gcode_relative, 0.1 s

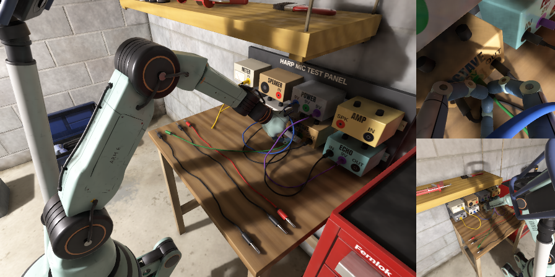R 684 -28 34, 67 -37 -65, -75 -34 -57, 5, tips 0 -5 128, 10 5 135, -11 10 134. Base. Camera 96 -427 535, 40 70 -60, 84 -53 -6

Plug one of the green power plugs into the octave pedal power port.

G91 G1 X-3.9 Y-0.3 Z0.0 A-0.1 B1.1 C-0.6 S0.0
M100 (thumb) 0.0 -5.1 1.7
M100 (index) 6.2 3.6 2.9
M100 (middle) -5.8 2.5 2.8
